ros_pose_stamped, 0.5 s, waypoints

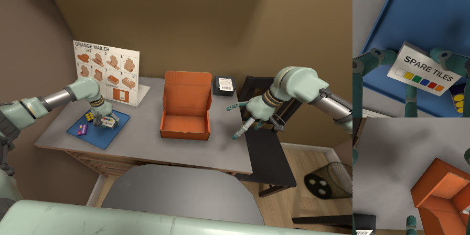R 458 -235 139, 3 28 -96, -3 96 28, 142, tips 0 -82 147, 71 41 147, -71 41 146. L 494 392 22, 0 0 -100, -74 67 0, 54, tips 0 37 146, 26 -15 145, -33 -19 146. Base. Head 5 52. Camera 101 7 613, 61 5 -79, 9 -100 0
right_pose: {position: {x: 0.4579, y: -0.2348, z: 0.1387}, orientation: {x: -0.013, y: 0.990, z: 0.141, w: 0.017}}
right_gripper: {position: 0.1421}
right_thumb: {thumb_x: 0.0000, thumb_y: -0.0815, thumb_z: 0.1465}
right_index: {index_x: 0.0708, index_y: 0.0412, index_z: 0.1467}
right_middle: {middle_x: -0.0708, middle_y: 0.0411, middle_z: 0.1465}
left_pose: {position: {x: 0.4943, y: 0.3919, z: 0.0217}, orientation: {x: -0.404, y: 0.915, z: 0.000, w: 0.000}}
left_gripper: {position: 0.0538}
left_thumb: {thumb_x: 0.0000, thumb_y: 0.0368, thumb_z: 0.1461}
left_index: {index_x: 0.0259, index_y: -0.0155, index_z: 0.1451}
left_middle: {middle_x: -0.0325, middle_y: -0.0192, middle_z: 0.1459}
base: {forward: 0.0000, left: 0.0000, turn_left: 0.000}
head: {pan: 0.088, tilt: 0.908}

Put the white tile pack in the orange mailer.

right_pose: {position: {x: 0.4576, y: -0.2347, z: 0.1389}, orientation: {x: -0.013, y: 0.990, z: 0.142, w: 0.017}}
right_thumb: {thumb_x: 0.0000, thumb_y: -0.0817, thumb_z: 0.1464}
right_index: {index_x: 0.0707, index_y: 0.0412, index_z: 0.1468}
right_middle: {middle_x: -0.0707, middle_y: 0.0411, middle_z: 0.1466}
left_pose: {position: {x: 0.4893, y: 0.3764, z: 0.0696}, orientation: {x: -0.425, y: 0.905, z: -0.001, w: 0.000}}
left_gripper: {position: 0.0388}
left_thumb: {thumb_x: 0.0000, thumb_y: 0.0245, thumb_z: 0.1423}
left_index: {index_x: 0.0204, index_y: -0.0125, index_z: 0.1431}
left_middle: {middle_x: -0.0193, middle_y: -0.0036, middle_z: 0.1408}
head: {pan: 0.090, tilt: 0.907}
